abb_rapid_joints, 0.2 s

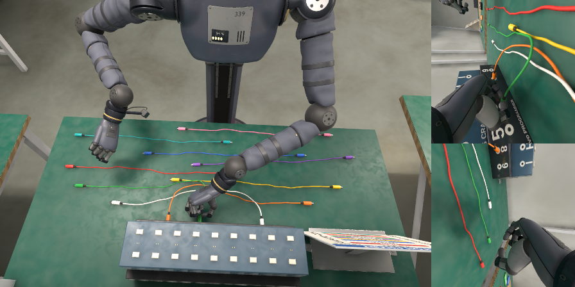R joints -35 51 0 131 -13 -62 18, 367 -431 910, 16 -67 -72, 97 24 0, 10, tips 18 29 107, 18 65 108, 6 44 74, -10 40 66, -22 39 59. L joints 43 16 -78 79 20 -27 -27, 568 -77 838, 71 -3 -70, 4 100 0, 1, tips 19 -36 106, 18 -59 109, 7 -45 63, -10 -43 56, -22 -42 51. Torso joints 786. Base. Camera 791 -37 1760, -49 1 -87, -2 100 2
T_ROB_R: MoveAbsJ [-35.3,51.3,0.1,131.1,-13.0,-62.4,18.4], vmax, fine, tool0;
T_ROB_R: g_MoveTo 10.0;
T_ROB_R: Set_thumb [17.9,29.2,106.6];
T_ROB_R: Set_index [17.5,64.7,107.7];
T_ROB_R: Set_middle [6.4,43.7,74.1];
T_ROB_R: Set_ring [-9.9,39.7,66.2];
T_ROB_R: Set_little [-21.7,38.5,59.0];
T_ROB_L: MoveAbsJ [43.5,15.7,-78.4,79.4,20.0,-26.9,-27.4], vmax, fine, tool0;
T_ROB_L: g_MoveTo 1.0;
T_ROB_L: Set_thumb [18.7,-36.3,106.1];
T_ROB_L: Set_index [18.2,-59.3,108.5];
T_ROB_L: Set_middle [6.7,-45.4,62.8];
T_ROB_L: Set_ring [-10.0,-43.3,55.7];
T_ROB_L: Set_little [-21.8,-41.5,50.6];
Set_torso [786.3];
Set_base [0.0,0.0,0.0];

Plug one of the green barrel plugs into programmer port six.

T_ROB_R: MoveAbsJ [-35.0,51.3,-0.1,131.0,-12.9,-62.4,18.3], vmax, fine, tool0;
T_ROB_R: g_MoveTo 10.4;
T_ROB_R: Set_thumb [18.4,29.0,106.4];
T_ROB_R: Set_index [17.2,64.5,107.6];
T_ROB_R: Set_middle [6.3,44.1,73.7];
T_ROB_R: Set_ring [-10.0,39.7,66.3];
T_ROB_R: Set_little [-21.4,38.6,59.0];
T_ROB_L: MoveAbsJ [44.2,15.5,-78.7,78.3,20.9,-26.3,-27.7], vmax, fine, tool0;
T_ROB_L: g_MoveTo 0.0;
T_ROB_L: Set_thumb [20.1,-56.6,92.5];
T_ROB_L: Set_index [23.0,-38.0,93.3];
T_ROB_L: Set_ring [-10.2,-43.6,55.5];
T_ROB_L: Set_little [-21.4,-41.5,50.6];
